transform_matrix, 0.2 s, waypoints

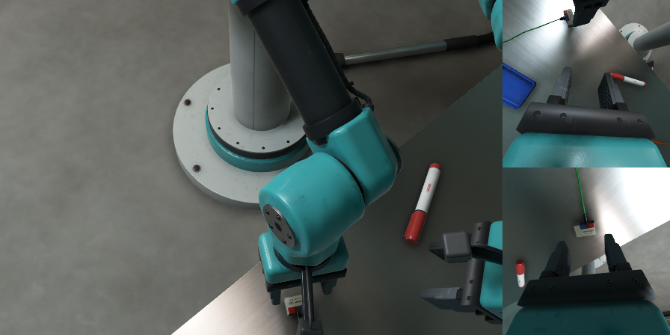R 779 1 54, 7 2 -100, 16 -99 -1, 56. L 804 159 131, -26 -55 -79, -94 34 8, 46. Camera 1032 -71 769, -51 2 -86, 4 100 0
right matrix: 0.984 0.164 0.073 0.779 0.164 -0.986 0.018 0.001 0.075 -0.006 -0.997 0.054; gripper: 0.056
left matrix: -0.224 -0.939 -0.261 0.804 -0.766 0.335 -0.549 0.159 0.603 0.077 -0.794 0.131; gripper: 0.046

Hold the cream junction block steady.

right matrix: 0.984 0.164 0.074 0.781 0.163 -0.986 0.018 0.002 0.076 -0.006 -0.997 0.023; gripper: 0.051
left matrix: -0.236 -0.935 -0.263 0.804 -0.761 0.346 -0.549 0.159 0.604 0.070 -0.794 0.131
